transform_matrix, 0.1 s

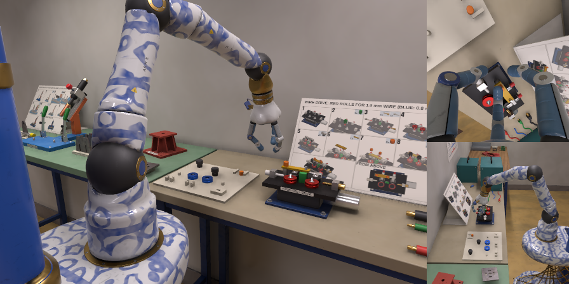R 546 -123 135, 28 -6 -96, 46 -87 19, 38, tips 0 -27 147, 23 13 146, -23 14 146. Base. Camera -300 -451 389, 82 52 -26, 53 -85 -2
matrix: 0.844 0.456 0.282 0.546 0.489 -0.871 -0.057 -0.123 0.220 0.186 -0.958 0.135; gripper: 0.038; thumb: 0.000 -0.027 0.147; index: 0.023 0.013 0.146; middle: -0.023 0.014 0.146
base: 0.000 0.000 0.000

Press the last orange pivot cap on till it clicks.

matrix: 0.832 0.415 0.369 0.562 0.459 -0.887 -0.039 -0.064 0.311 0.202 -0.929 0.125; gripper: 0.039; thumb: 0.000 -0.028 0.146; index: 0.024 0.014 0.146; middle: -0.024 0.014 0.146
